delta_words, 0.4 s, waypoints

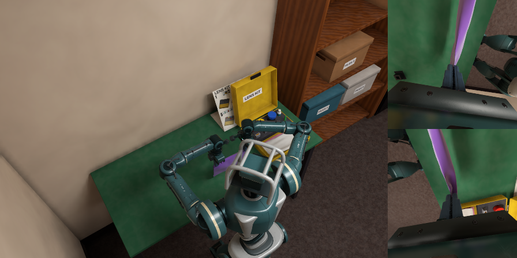R 196 1564 1136, 0 100 0, -48 0 88, 3. L 21 1566 1037, -1 100 -1, 49 0 -87, 2. Base. Camera 1764, -5 77 64, 100 7 0

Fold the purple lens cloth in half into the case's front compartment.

R right 0 open 1 L right 0 close 2 B499429500
